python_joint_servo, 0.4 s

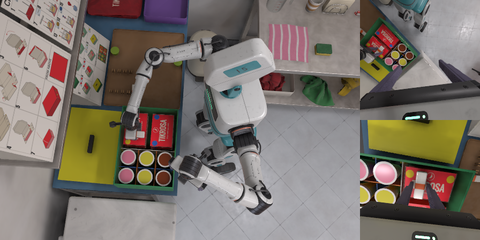R joints 95 2 -103 64 -81 81 76, 525 13 140, 1 0 -100, -27 -96 0, 45. L joints 165 52 -126 94 -47 115 -103, 337 330 494, 0 0 -100, -64 77 0, 128. Torso joints 397. Base. Camera 435 482 1836, -9 -28 -96, -98 22 3
right.servo_j([1.653, 0.043, -1.792, 1.122, -1.406, 1.410, 1.333])
right.gripper.move(0.045)
left.servo_j([2.879, 0.913, -2.205, 1.634, -0.823, 2.007, -1.806])
left.gripper.move(0.128)
torso.move(0.397)
base.move(0.000, 0.000, 0.000)

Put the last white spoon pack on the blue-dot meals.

right.servo_j([1.707, 0.100, -1.757, 1.184, -1.386, 1.459, 1.209])
right.gripper.move(0.048)
